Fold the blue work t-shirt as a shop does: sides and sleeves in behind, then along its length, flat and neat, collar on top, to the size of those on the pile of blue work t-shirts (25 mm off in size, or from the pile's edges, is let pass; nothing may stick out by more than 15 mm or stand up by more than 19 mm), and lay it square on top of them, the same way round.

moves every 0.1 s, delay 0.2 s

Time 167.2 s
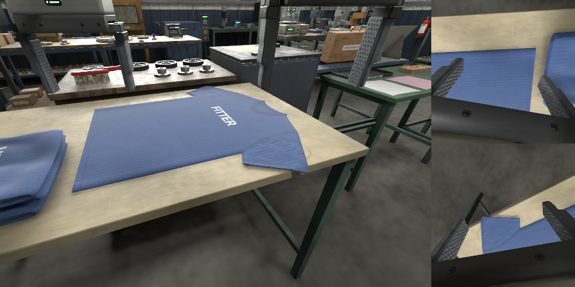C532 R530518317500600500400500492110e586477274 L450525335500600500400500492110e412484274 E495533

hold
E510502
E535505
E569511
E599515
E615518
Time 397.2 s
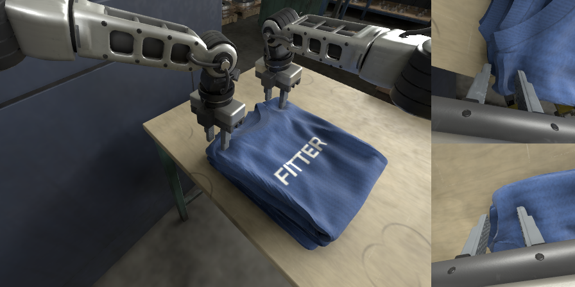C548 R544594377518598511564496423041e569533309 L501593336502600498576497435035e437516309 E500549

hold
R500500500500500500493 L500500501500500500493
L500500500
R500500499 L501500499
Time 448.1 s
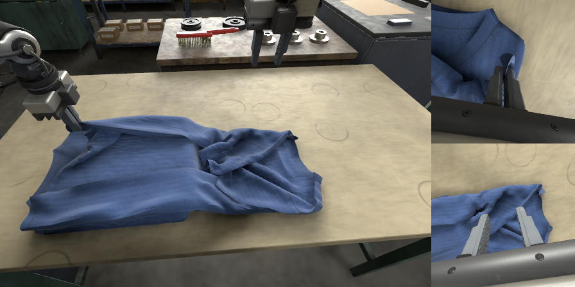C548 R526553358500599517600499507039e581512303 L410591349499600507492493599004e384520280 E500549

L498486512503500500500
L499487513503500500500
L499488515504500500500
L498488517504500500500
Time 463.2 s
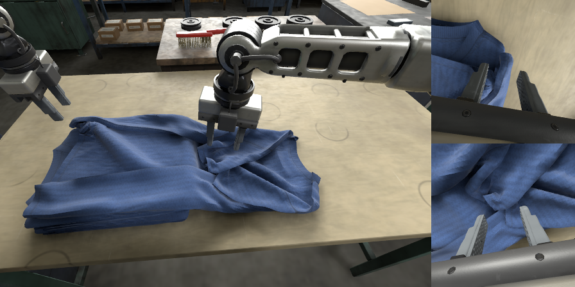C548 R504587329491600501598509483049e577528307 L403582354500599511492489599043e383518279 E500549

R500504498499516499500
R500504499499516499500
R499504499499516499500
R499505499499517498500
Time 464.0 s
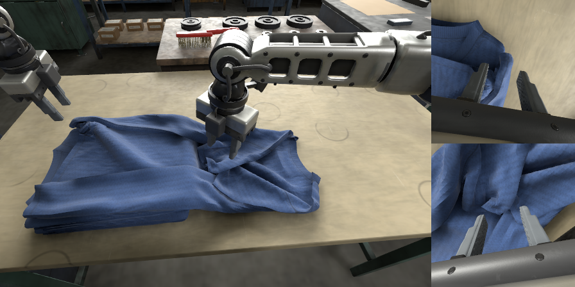C548 R503590328496600501579504438049e575530307 L403583354500599511492489599043e383518279 E500549

R499506500499516499500
R498507500499516499500 L500501500
R498507499499516499500 L499504502499500500500
R499507499499515499500 L498508504
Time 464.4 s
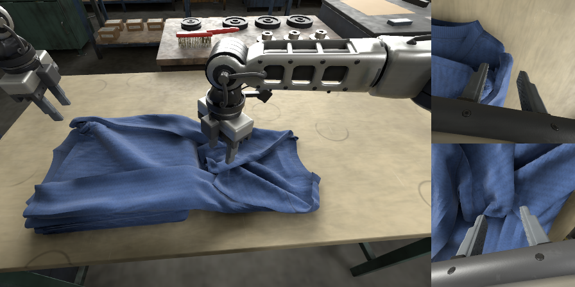C548 R503593327498600501560502420049e573531308 L403583354500599511492489599043e383518279 E500549

R499507500499514499500 L498511506498500500500
R499507500500514499500 L497513505498500500500
R498508500500513499500 L498514504498500500500
R497510500500511500500 L499515502
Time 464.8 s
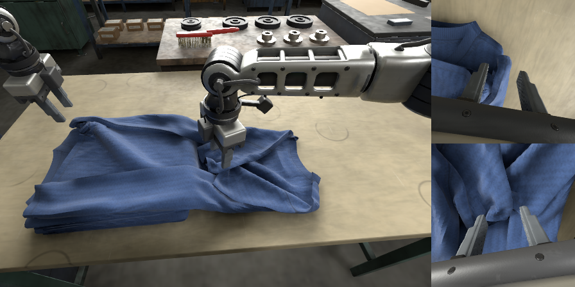C548 R502596327499600500540500408049e571533308 L402586355500600509492491599043e385519281 E500549

R498512500500508500500 L500515502
R499514500500506500500 L500514501
R500517500 L500511500e502500503
R500518500500501500492 L500508500500500500493
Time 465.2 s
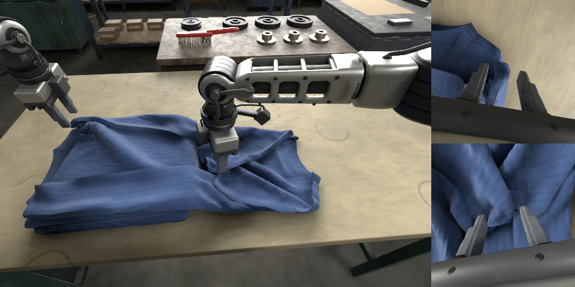C548 R501600327500600500524500403049e570535308 L402592357500600507492493599043e386522284 E500549

R501511498 L500504501
R501503496500500500492 L500502500500500500486
R501500496
R501500496500499500490 L500499500500500500491
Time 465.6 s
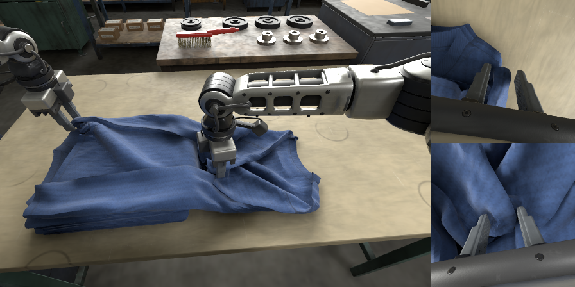C548 R501607327500600500521500402041e569539308 L402596357500600507492493599036e387523285 E500549

R501500495500499500490 L500499500500500500493
R501499495500500500493 L500500500500500500493
R501499496
R501500496500500500492 L500500500500500500490
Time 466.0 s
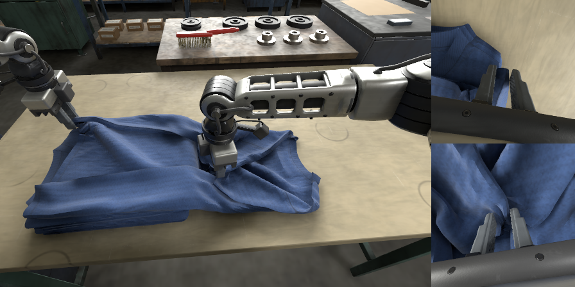C548 R501607325500600500522500402023e570539308 L402596357500600507492493599022e387522285 E500549

R501500495 L500500500500500500495
R501500495500500500495 L500500500500500500494
R501500496
hold
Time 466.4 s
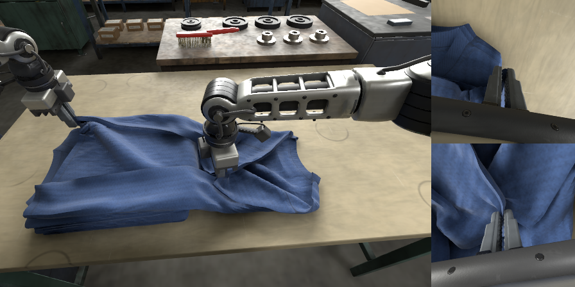C548 R502607323500600500522500402006e571538308 L402596357500600507492493599007e387523285 E500549

hold
hold
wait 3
R500497500 L500497501
R501493500500499500500 L501494502
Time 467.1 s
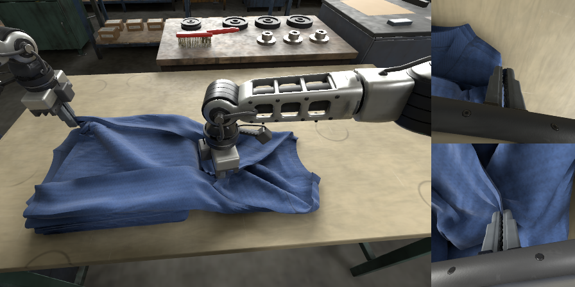C548 R502607322500600500522500402003e572538307 L402596357500600507492493599005e387523285 E500549

R502488502500498500500 L502493504
R503486503500498500500 L503492505
R503483505500498500500 L503491506
R504481506500497500500 L503490506
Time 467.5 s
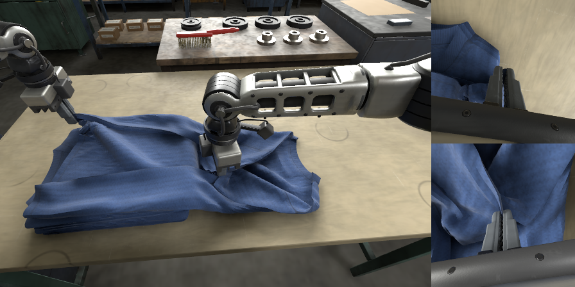C548 R503603322500600500523500403003e572537308 L402594358500600507492493599005e388522285 E500549

R506480508500496500500 L502491507
R507478510501495500500 L503491508501500500500
R508477513501495500500 L503492509
R508477515501495500500 L502492509502500500500
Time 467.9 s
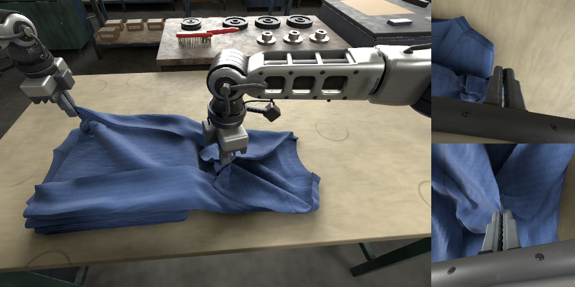C548 R505595325500600500528500404003e574533307 L404590361500600507492493599005e390521287 E500549

R508479516501496500500 L502494508
R509480516502496500500 L502495508
R508483515502496500500 L502496507501500500500
R506487512501497500500 L501497506
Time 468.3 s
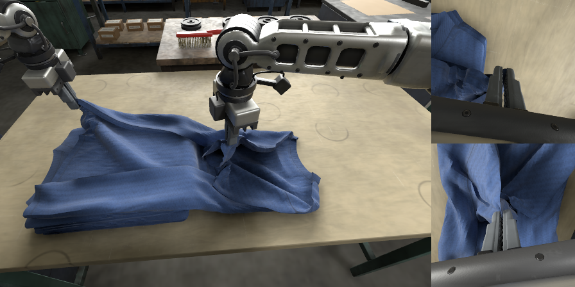C548 R509585332500600502535502406003e577528307 L405586365500600509493491599005e392520289 E500549

R503493506
R501497502
L500500500
hold
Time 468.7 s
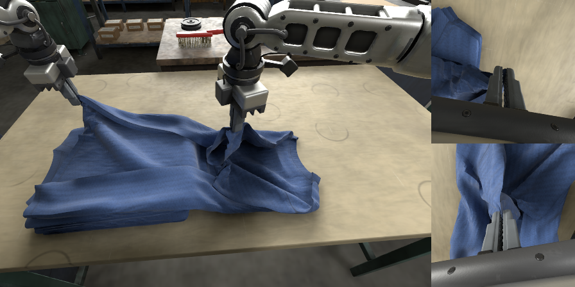C548 R511580336500600503538503408003e578525306 L405585367500599510493490599005e393520291 E500549

hold
hold
hold
hold
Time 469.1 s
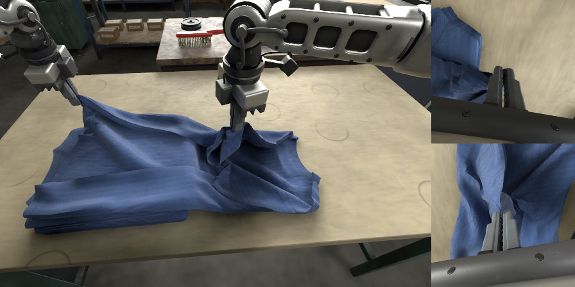C548 R511580336500600503538503408003e578525306 L405585367500599510492490599005e393520291 E500549

hold
hold
hold
R502495506501498500500 L501499501501500500500
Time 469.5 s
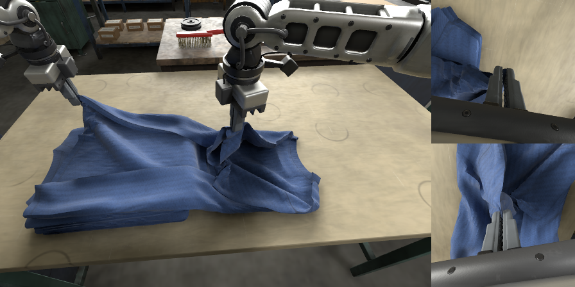C548 R511580336500600503538503408003e578525306 L405585367500599510493490599005e393520291 E500549

R505489512501497500500 L501497503
R507485517502497500500 L501496504
R508483520502496499500 L501496505501500501500
R509481523502495499500 L502496505
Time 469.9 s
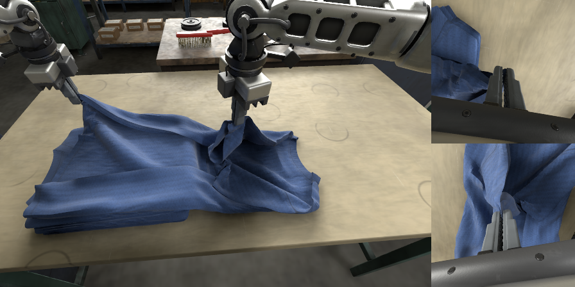C548 R512577339499600505541504409003e578524306 L405584367500599511492489599005e393520291 E500549

R508480525503495500500 L502495506501500500500
R508482528503495500500 L502495507502500500500
R508483530503494500500 L502495506502500500500
R506484531504494500500 L502494506
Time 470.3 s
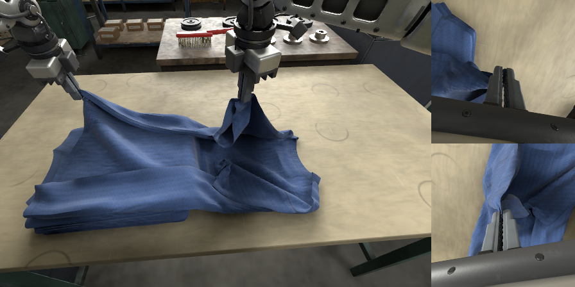C548 R516569350500600508547507412003e577520306 L406582370499599513493487599005e395519292 E500549

R505486532505495499500 L502494507501500500500
R505488531505495499500 L502495507502500500500
R504489530505495499500 L501496505
R503491527504496500500 L501495505501500500500
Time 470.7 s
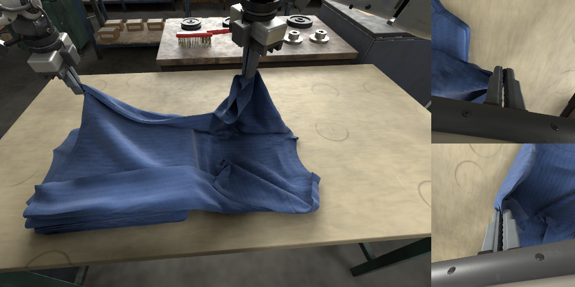C548 R519562364500599513554511417003e572517307 L407580373499599515493485599005e397518293 E500549

R502493524504497500500 L501496505501500500500
R502495521504497499500 L501497504501500500500
R501497517503497499500 L501497503501500500500
R500498510
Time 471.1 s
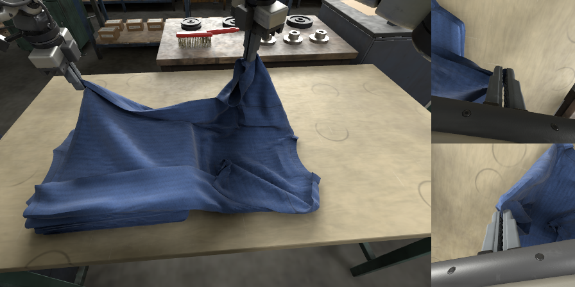C548 R520558375499598519559516421003e565516308 L408578375499599516493484598005e398518294 E500549

hold
hold
hold
hold
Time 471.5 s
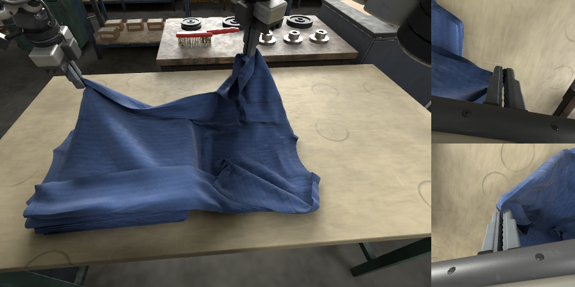C548 R520558379499598521561517422003e561515309 L408578375499599517493483598005e398518295 E500549

hold
hold
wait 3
R501500493 L500499497501500500500
R502499486 L500498493502500500500
